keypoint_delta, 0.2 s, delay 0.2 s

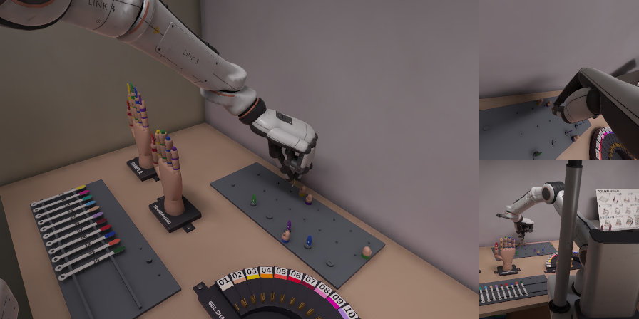R 141 449 637, 15 99 -1, 99 -15 -9, 0, tips 21 58 176, 23 76 178, 9 64 89, -15 61 80, -31 59 72. Base. Camera 548, 1 54 84, 100 -2 0

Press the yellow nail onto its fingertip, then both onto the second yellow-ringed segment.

R528504533503501495500500486t501514495i502486495m500500500r500500500l501500500 B500500500
